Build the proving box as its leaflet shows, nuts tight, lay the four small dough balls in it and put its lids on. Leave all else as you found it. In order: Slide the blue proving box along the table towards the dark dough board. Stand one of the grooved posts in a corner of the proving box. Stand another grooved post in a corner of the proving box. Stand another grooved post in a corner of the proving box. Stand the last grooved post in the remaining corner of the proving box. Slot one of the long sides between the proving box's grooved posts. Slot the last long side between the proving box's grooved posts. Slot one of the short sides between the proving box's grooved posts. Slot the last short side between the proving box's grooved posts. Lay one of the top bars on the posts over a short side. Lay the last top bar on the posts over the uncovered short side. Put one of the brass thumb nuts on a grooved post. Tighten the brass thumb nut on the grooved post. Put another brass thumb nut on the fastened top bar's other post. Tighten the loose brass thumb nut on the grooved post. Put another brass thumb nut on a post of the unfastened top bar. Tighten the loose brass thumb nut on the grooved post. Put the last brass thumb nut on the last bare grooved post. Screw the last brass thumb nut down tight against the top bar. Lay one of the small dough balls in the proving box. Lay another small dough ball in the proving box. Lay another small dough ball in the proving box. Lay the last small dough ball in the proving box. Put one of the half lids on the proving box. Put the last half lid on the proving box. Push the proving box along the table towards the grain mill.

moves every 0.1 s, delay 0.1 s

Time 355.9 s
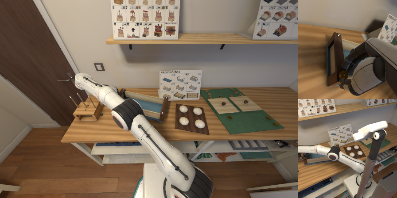C544 R423651406501600499570500572029t521541677i534592678m509590677r485561580l469560572e479579311 E500544

R502498498501468501500m500501501r500498505l501498505
R503498499501463501500r500497509l501498507
R502498498500460501500m500501500l501499506
R502498498500460502500r500501505l501499505
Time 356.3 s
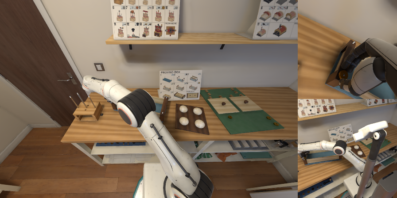C544 R423651406502600499526501597030t521541677i534592678m509592678r486558589l469556580e490562304 E500544

R502498499500462502500r500500503
R502497499500465502500l501499501
R502498499500469502500
R503498500501474502500r500499501l500500501
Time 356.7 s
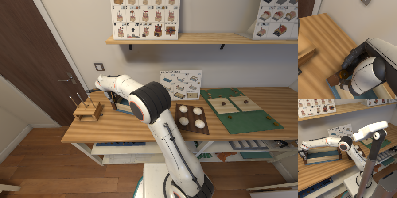C544 R423651405502600499471501596030t521541677i534592678m509592678r486558593l470555584e500553301 E500544

R503498500500477502500
R502497500500478502500r500500501
R502498500500479502500
R502499500499479501500
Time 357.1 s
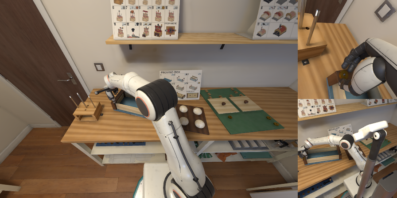C544 R423651406501600500443501582030t521541677i534592678m509592678r486557594l469555585e505552303 E500544

R502499500499478501500
R501499500499477501500
R501499499499475502500
R501499500499473502500
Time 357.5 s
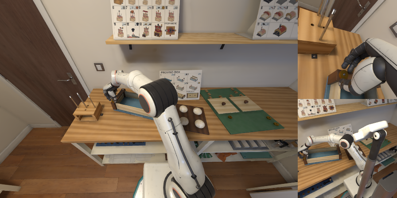C544 R423651406502600500417501556030t521541677i534592678m509592678r486557594l469556585e506554307 E500544

R502498501499470501500
R502499500499465501500
R502500500499464501500
R501503500498469501500
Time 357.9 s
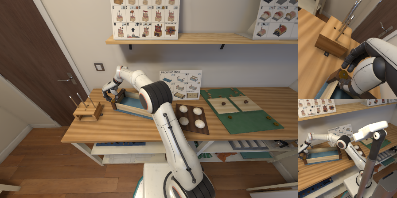C544 R423651406501600501401501511030t521541677i534592678m509592678r486557594l469556585e505562316 E500544

R501505500498476501500t501504500i500496500m500497500
R501505499499485500500t501505500i500495500m500496500
R501502499499493500500t500505500i500495500m500496500
R501499498499497500500t500499500i500494500m500495500
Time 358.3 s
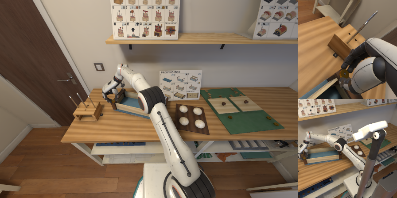C544 R423653406500600501402500480024t521544677i534588678m509589678r486557594l469556585e503575326 E500544

Ri500497500
Rt500505499i499498499m500499499l501500499
Rt501513497i499496498m500497498r500500496l501500497
Rt502518495i499494497m500495497l501501496
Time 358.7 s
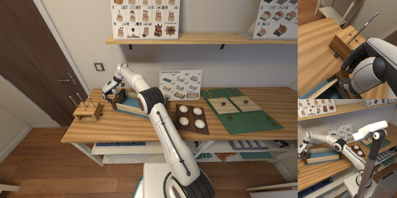C544 R423653406500600500402500478022t521544677i534586678m509587678r486557594l470556585e502577327 E500544

Rt501513497i499494498m500495498r500500496l501501496
R500499499500504500500r500500496l501501496
R500499498500516500500r500500496
R500499498500527500500r500501496l500501497
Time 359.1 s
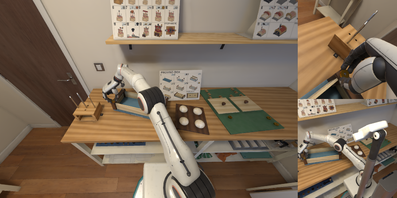C544 R423653406500600500401500484020t521545677i534586678m509587677r486557588l470557579e502576326 E500544

R501499498501533500500t502513496r500501496l500501497
R501499498501535500500t503515496i499494498m500494498r500501496l500501497
R500499498501535501500t504517495i498493498r500501496l500501497
R500499498502531501500i498492498m500493497l500501497
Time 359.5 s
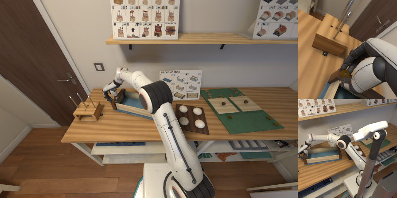C544 R423653406500600498406501533019t520546676i534585678m509587677r486558583l469558575e505562316 E500544

R500499498502527500500r499502498
R500499498501525499500r499502498
R500498499501523499500
R500498499502521499500
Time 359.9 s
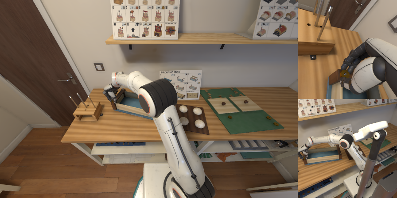C544 R423653406500600498426501568019t520546676i534586678m509587677r486560580l469559573e506554307 E500544

R500499499502521499500
R500499499501521499500
R500499499501522499500
R500499499501523499500
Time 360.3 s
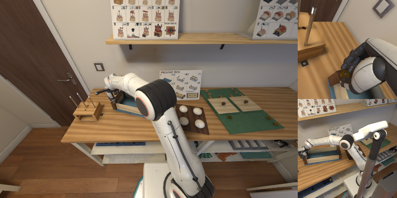C544 R423653406499600499451501587019t520546676i534585678m509587677r486560580l469559573e504553303 E500544

R500498499501526499500
R500498499501530499500
R500498499501533499500
R500498500501537499500
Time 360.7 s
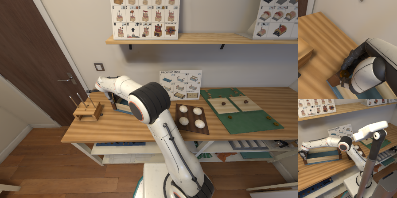C544 R423653406499600499491501600019t520546676i534586678m509588677r486560580l469559573e500554301 E500544

R500498500501541498500
R500498500500541498500
R500498500500539499500t505517495r500501499
R500498500500533499500
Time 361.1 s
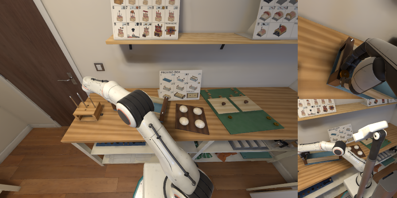C544 R423653406499600500547501588019t520546676i534586678m509587677r486560580l469559573e489564305 E500544

R500498500500528498500
R500498500500524499500t504514496i499493498m499493498
R501498500500518499500t502506499i499497499m500497499
R501498500500511499500t500499500i500501500m501500500
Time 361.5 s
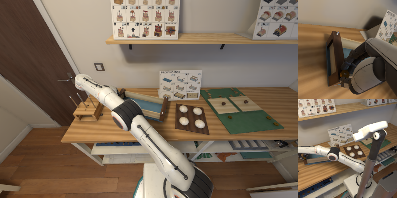C544 R423653406499600500578500562019t520546676i534586678m509588678r486561579l469559573e479581311 E500544

R501497499500506500500m501501500
R501495499t501499500i500502500m500502500
R502494499500493500500t501498500i500502500m500502499
R502495498499485499500t500497500i500503500m500502499
